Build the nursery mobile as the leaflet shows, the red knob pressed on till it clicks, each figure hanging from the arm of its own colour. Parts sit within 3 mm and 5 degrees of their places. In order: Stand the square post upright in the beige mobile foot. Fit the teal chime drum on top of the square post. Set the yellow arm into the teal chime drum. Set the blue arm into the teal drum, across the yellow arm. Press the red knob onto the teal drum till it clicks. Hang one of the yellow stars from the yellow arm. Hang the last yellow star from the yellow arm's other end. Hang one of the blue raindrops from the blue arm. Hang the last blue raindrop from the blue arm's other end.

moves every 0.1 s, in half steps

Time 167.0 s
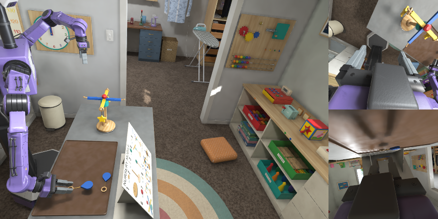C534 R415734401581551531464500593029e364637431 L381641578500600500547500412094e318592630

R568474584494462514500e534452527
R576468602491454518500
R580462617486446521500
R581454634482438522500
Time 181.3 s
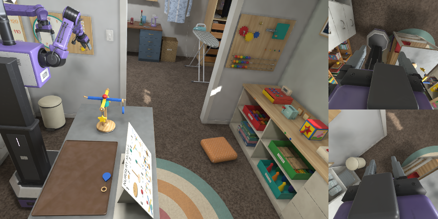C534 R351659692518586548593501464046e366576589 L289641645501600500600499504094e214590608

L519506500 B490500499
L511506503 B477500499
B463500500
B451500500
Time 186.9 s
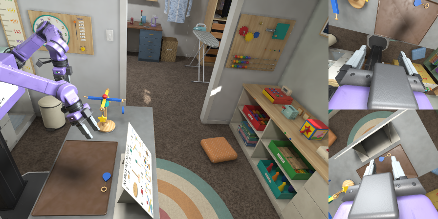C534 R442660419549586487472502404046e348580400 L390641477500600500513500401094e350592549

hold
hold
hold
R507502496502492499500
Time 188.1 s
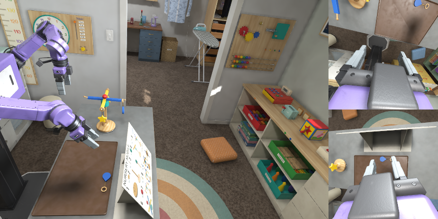C534 R445670414552582524531508405046e348601369 L390641478500600500513500401094e350592550

R522662470504442480500e490640419
R519666473505454482500
R516668476503462482500
R512664479503468484500
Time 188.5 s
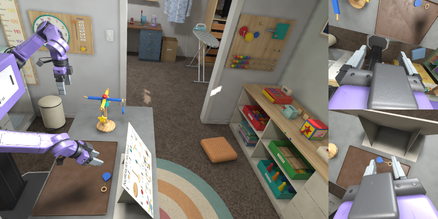C534 R448694410550576541557506418046e351622361 L390641478500600500513500401094e350592550

R511660482502472485500
R508656487502476487500
R509652489503478489500
R508642493503482489500
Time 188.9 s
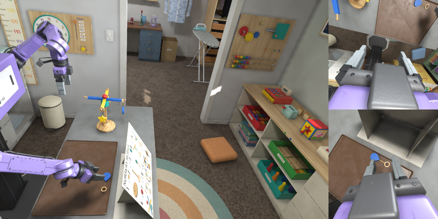C534 R448718408549572549569503427046e355638362 L390641478500600500513500401094e350592550

R506626494503484491500
R506600498502488493500
R506574498501490496500
R504546501
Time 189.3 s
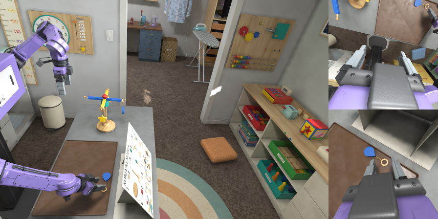C534 R448734407548569554574501433046e357651365 L390641478500600500513500401094e350592550

R504526501
hold
L504502499
hold
R504506499500500500500
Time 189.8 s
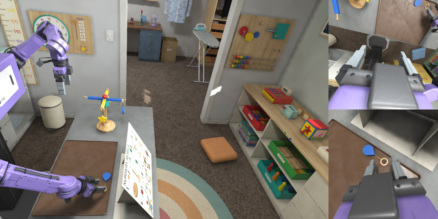C534 R448737408548569554575500434046e358653366 L390641478500600500513500401094e350592550

hold
R506506498
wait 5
R504508501
hold
R506508500
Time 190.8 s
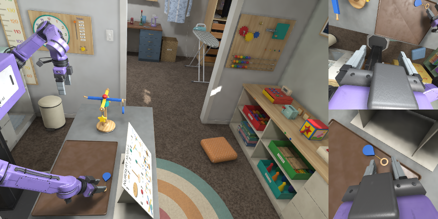C534 R448737408548569554575500434046e358653366 L390641478500600500513500401094e350592550

hold
hold
hold
R506514500
R510524505
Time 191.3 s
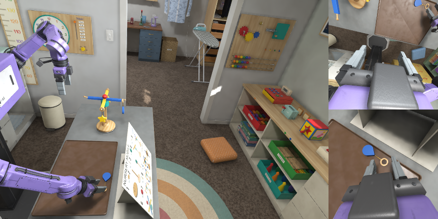C534 R449738408548569554575500434046e358653366 L390641478500600500513500401094e350592550

R514540510
R519552515
R520552517
R517544514
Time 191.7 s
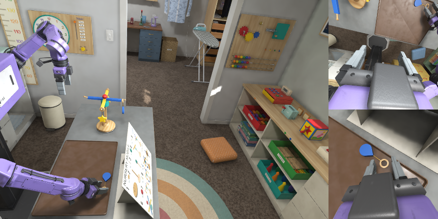C534 R451744410548569555575500434046e360658370 L390641478500600500513500401094e350592550

R513530508
hold
hold
hold
hold
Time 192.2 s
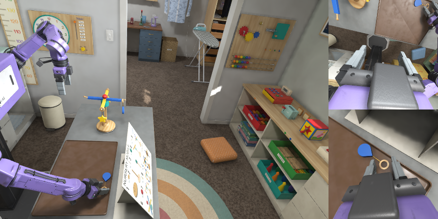C534 R451746411548569554575500434046e362660372 L390641478500600500513500401094e350592550

R508508500
R508510500
R511514501
R511514501
hold
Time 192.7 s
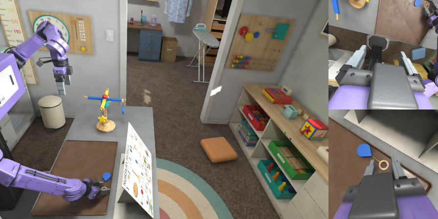C534 R452747412548569554575500434046e362661373 L390641478500600500513500401094e350592550

hold
R506508500
R506506498500500500460
R506506498500500500460
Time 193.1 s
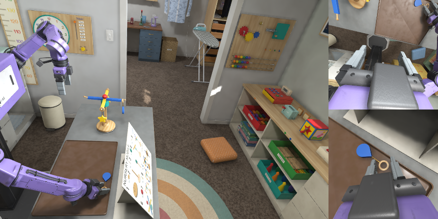C534 R452748412548569554575500434028e362662374 L390641478500600500513500401094e350592550

R506506498500500500460
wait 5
R506498498
R506488498
R504472501501502502500
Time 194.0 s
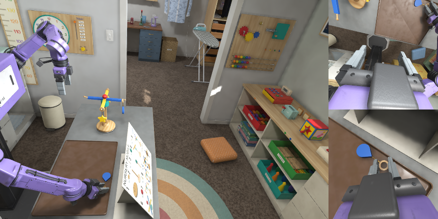C534 R452747412549568554575500434028e362661373 L390641478500600500513500401094e350592550

R502458506506508505500
R495444516515520514500
R483436534527534527500
R468434558543554543500
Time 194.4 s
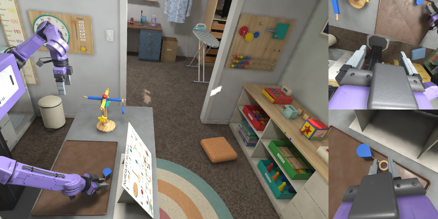C534 R451739414549568554569508428028e361654369 L390641478500600500513500401094e350592550

R454436581557572556500
R438440603566584565500
R429442616573592572500
R421442625575592573500
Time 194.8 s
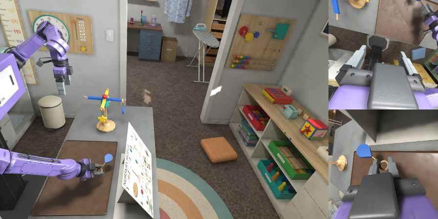C534 R443728428552566555527548417028e361641367 L390641478500600500513500401094e350592550

R419444630577590572500
R418444632576586571500
R416446635574584569500
R417444637573580567500
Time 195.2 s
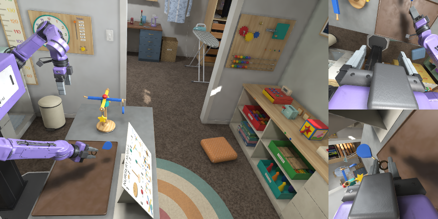C534 R430719448554562556468577445028e361634367 L390641478500600500513500401094e350592550

R414446635571578566500
R414446635572576564500
R416446635572576564500
R417446637575576565500
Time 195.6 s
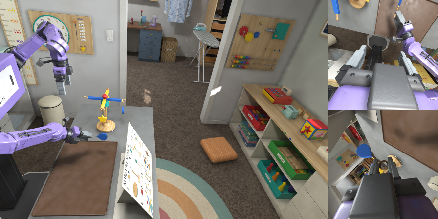C534 R416710469557560556429570497028e363640369 L390641478500600500513500401094e350592550

R417446637575576565500
R417446639577576566500
R417448639580576567500
R417448637585578570500
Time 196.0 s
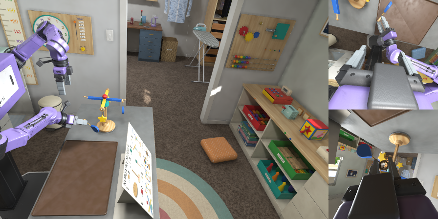C534 R403701490559558556420533550028e370649379 L390641478500600500513500401094e350592550

R418448634587580571500
R419448632590580575500
R425450628592580574500e515596638
R432458626587576571500
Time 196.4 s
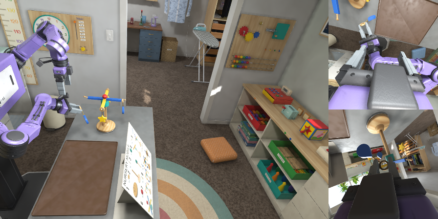C534 R391693511562554557448474581028e375663397 L390641478500600500513500401094e350592550

R442468623579568566500
R455480617564554551500
R467492609547538538500
R480502590530522522500
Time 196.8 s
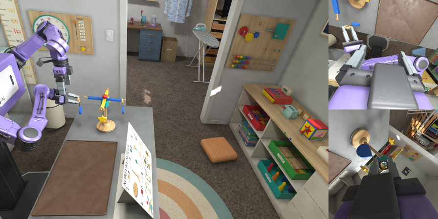C534 R383689529564552557488434574028e373675418 L390641478500600500513500401094e350592550

R490506568
R497508543506504505500
hold
hold
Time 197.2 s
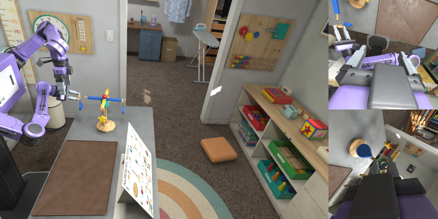C534 R381689538564551557495428570028e371677427 L390641478500600500513500401094e350592550

hold
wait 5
R503502503
hold
hold
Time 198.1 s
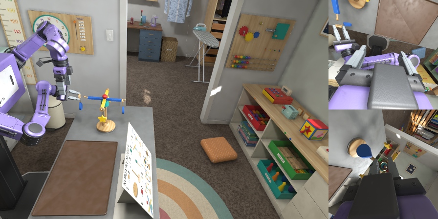C534 R381689538564551557495429570028e371677428 L390641478500600500513500401094e350592550

hold
hold
R509502501499498503500
R516500503
R528502504499498504500
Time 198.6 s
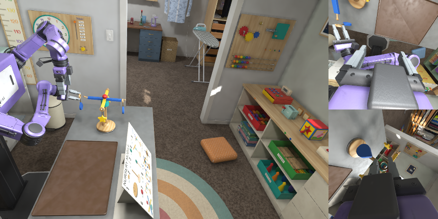C534 R382689538563552557495429570028e371677428 L390641478500600500513500401094e350592550

R537504505499498504500
R544506505
R545506505
R541508504
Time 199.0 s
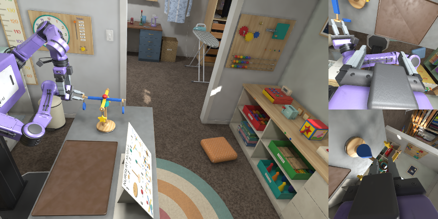C534 R388689539562553557496429570028e371677427 L390641478500600500513500401094e350592550

R537510503
R526512502
R517516501
R509518501
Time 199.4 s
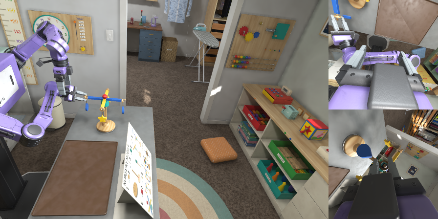C534 R391691539562553557496429570028e371677426 L390641478500600500513500401094e350592550

R504516501
hold
hold
hold
hold
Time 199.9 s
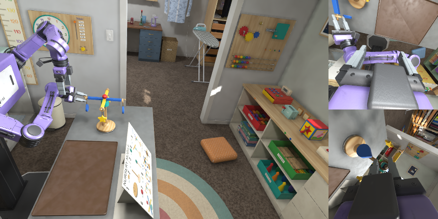C534 R391692539562553557496429570028e371678426 L390641478500600500513500401094e350592550

R503504501500500500518
hold
hold
hold
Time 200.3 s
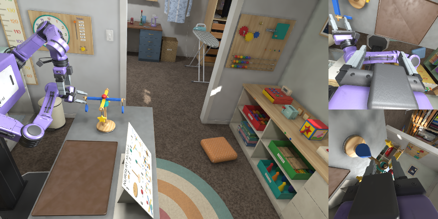C534 R391692539562553557496429570046e371678426 L390641478500600500513500401094e350592550

hold
hold
hold
R499496498
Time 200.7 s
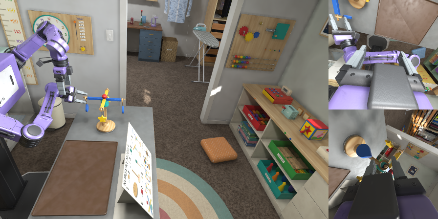C534 R391692539562553557496429570046e371678426 L390641478500600500513500401094e350592550

R493488492
R482472483
R473458475
R460444466
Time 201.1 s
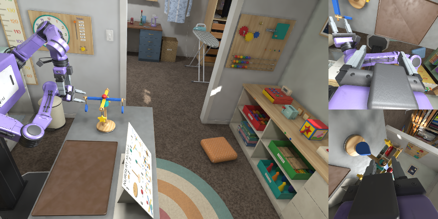C534 R389688537562553558496429570046e372677425 L390641478500600500513500401094e350592550

R450434461
R441426460
R438424461
R444434467
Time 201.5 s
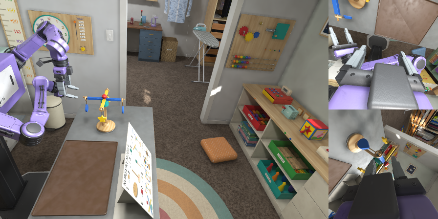C534 R380677531562553558496429570046e375671423 L390641478500600500513500401094e350592550

R456450474
R474472485
R489486493
hold
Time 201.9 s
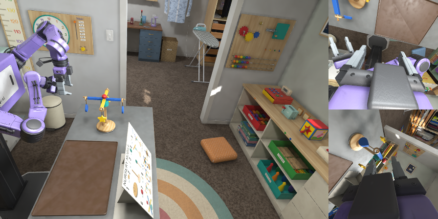C534 R374671528562553557496429570046e377667423 L390641478500600500513500401094e350592550

hold
hold
hold
hold
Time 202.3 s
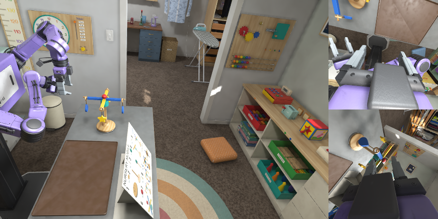C534 R374670528562553557496429570046e377666423 L390641478500600500513500401094e350592550

hold
hold
hold
hold
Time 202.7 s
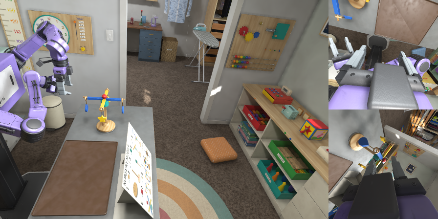C534 R374670528562553557496429570046e377666423 L390641478500600500513500401094e350592550

done
